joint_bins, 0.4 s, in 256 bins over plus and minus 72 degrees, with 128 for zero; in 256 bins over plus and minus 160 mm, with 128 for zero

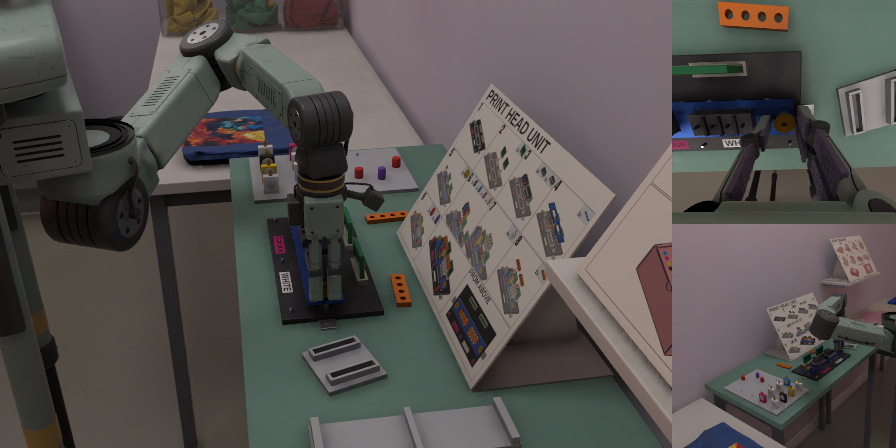R joints -51 108 73 136 65 88 -72, 514 -119 55, 0 0 -100, -27 -96 0, 32. Torso joints 617. Base. Camera 182 -994 644, 33 82 -47, 93 -38 -1

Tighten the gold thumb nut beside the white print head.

128 127 128 128 129 129 66 69 128 128 128 128
